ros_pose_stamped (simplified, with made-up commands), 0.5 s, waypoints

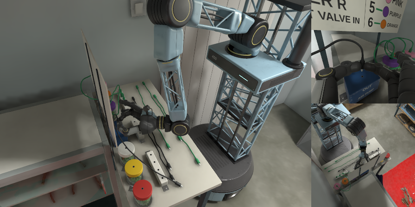R 735 2 970, 81 -57 -9, -57 -82 2, 5, tips 0 -17 159, 30 96 176, 0 11 160, -30 95 176. Camera 910 665 1678, -36 -65 -67, -88 47 1
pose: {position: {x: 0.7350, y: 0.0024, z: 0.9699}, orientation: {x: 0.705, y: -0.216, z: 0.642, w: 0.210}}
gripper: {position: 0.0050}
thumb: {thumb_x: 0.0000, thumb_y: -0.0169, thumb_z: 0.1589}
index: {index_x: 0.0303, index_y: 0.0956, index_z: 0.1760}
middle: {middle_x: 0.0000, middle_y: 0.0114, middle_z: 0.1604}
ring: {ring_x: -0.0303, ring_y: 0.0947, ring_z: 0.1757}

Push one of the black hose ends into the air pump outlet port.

pose: {position: {x: 0.7458, y: -0.0080, z: 0.9498}, orientation: {x: 0.704, y: -0.216, z: 0.646, w: 0.198}}
gripper: {position: 0.0000}
thumb: {thumb_x: 0.0000, thumb_y: 0.0001, thumb_z: 0.1478}
middle: {middle_x: 0.0000, middle_y: -0.0146, middle_z: 0.1414}
